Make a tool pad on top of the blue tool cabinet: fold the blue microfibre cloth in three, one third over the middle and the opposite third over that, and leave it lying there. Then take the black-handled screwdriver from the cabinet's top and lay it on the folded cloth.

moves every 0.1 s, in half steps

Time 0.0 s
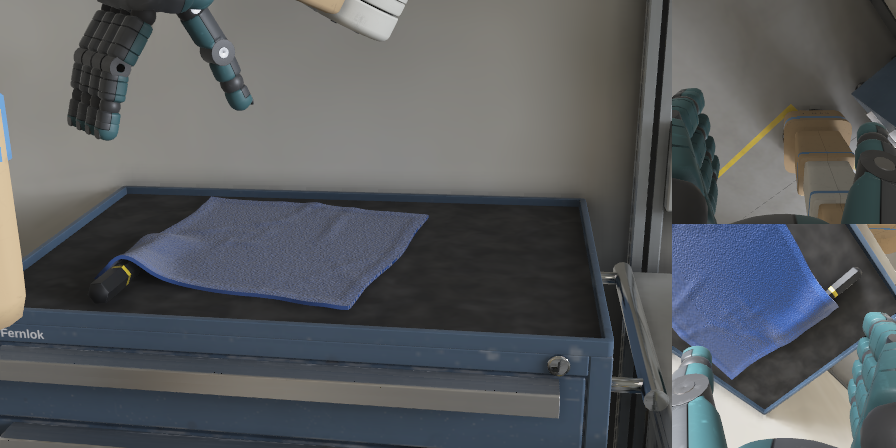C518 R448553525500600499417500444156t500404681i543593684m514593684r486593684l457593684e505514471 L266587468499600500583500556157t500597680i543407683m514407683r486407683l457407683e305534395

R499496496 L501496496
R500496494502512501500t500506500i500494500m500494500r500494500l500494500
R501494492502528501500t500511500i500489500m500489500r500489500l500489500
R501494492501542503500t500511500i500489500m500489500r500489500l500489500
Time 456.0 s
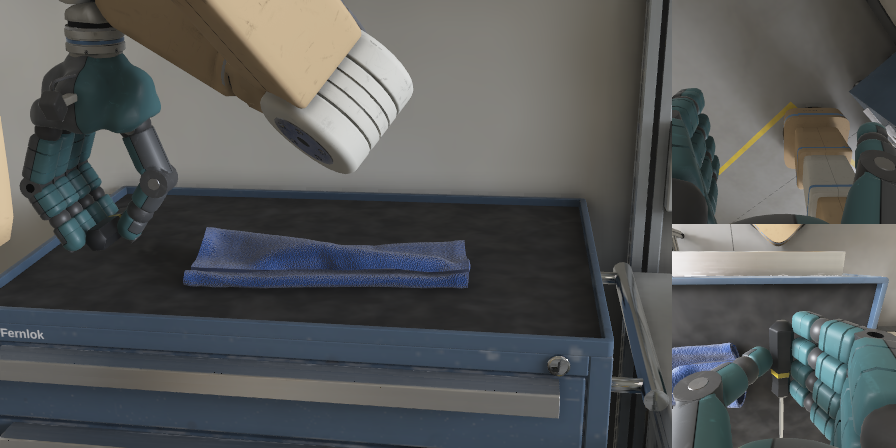C518 R434578497495600501402495520019t500474679i543519683m514519683r486519683l457519683e499538446 L266576468499600500583500556157t500597680i543407683m514407683r486407683l457407683e305523394

hold
R516494501499516502500
R534494505499532502500
R554492510500548500500
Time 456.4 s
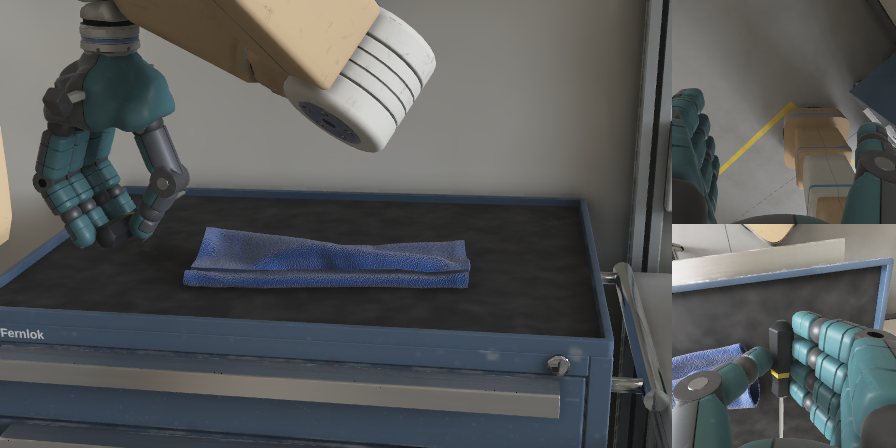C518 R439578499495600501407495536019t500474679i543519683m514519683r486519683l457519683e504534447 L266576468500600500583500556157t500597680i543407683m514407683r486407683l457407683e305523394

R567492515500560500500
R574492517502566501500
R579492517502568501500
R579490517500570500500
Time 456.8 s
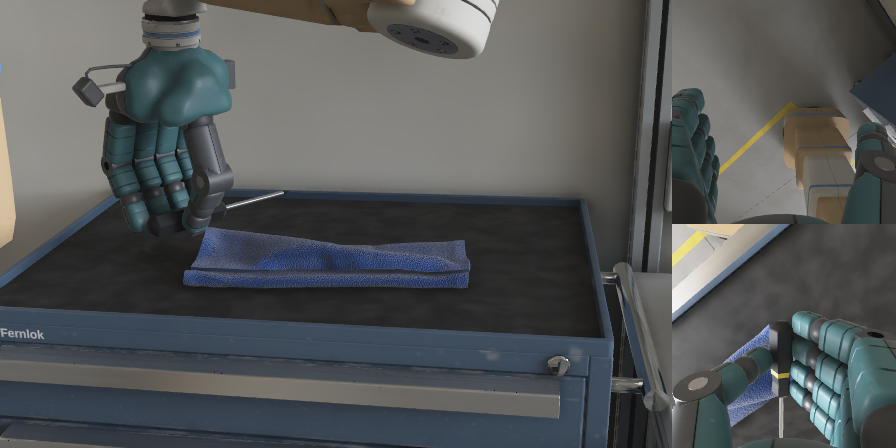C518 R456577503497600503437495577019t500474679i543519683m514519683r486519683l457519683e520515447 L266576468500600500583500556157t500597680i543407683m514407683r486407683l457407683e305523394

R578490519500570500500
R578490519500570500500
R577492516502570501500
R571498514502564501500
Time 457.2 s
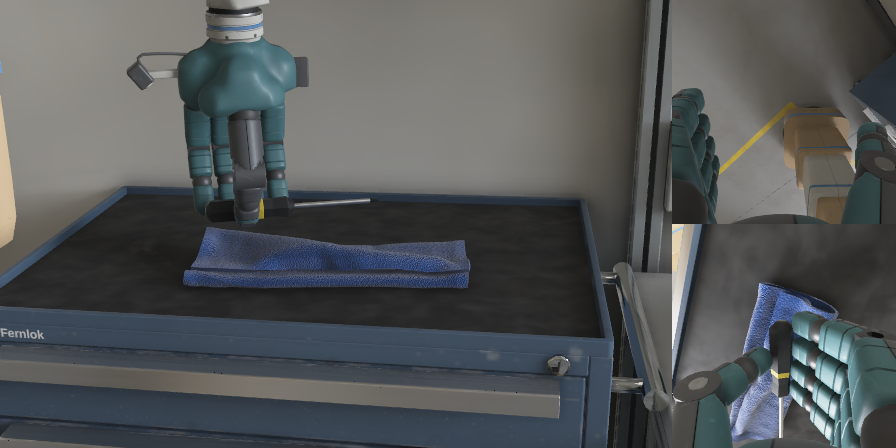C518 R472577508498600504485496599019t500474679i543519683m514519683r486519683l457519683e530494447 L266576468500600500583500556157t500597680i543407683m514407683r486407683l457407683e305523394

R560508510500552500500
R537522504501532498500
R515530499501512498500
R502520494
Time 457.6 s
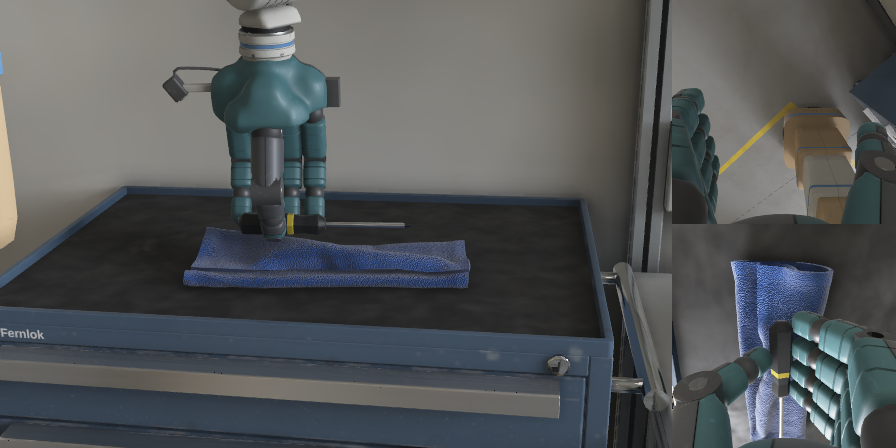C518 R479583509499600504506496600019t500474679i543519683m514519683r486519683l457519683e531494445 L266576468499600500583500556157t500597680i543407683m514407683r486407683l457407683e305523394

hold
hold
hold
hold
hold
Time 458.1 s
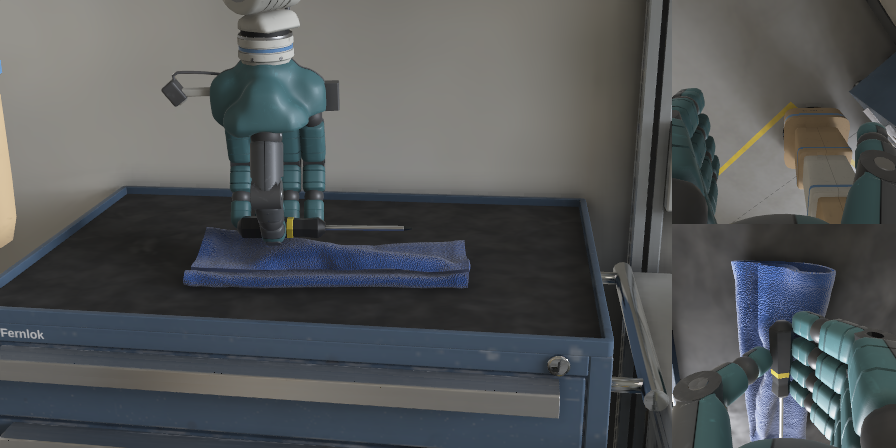C518 R479583509500600504505496600019t500474679i543519683m514519683r486519683l457519683e531495444 L266576468499600500583500556157t500597680i543407683m514407683r486407683l457407683e305523394

R503494499
hold
R501492496
hold
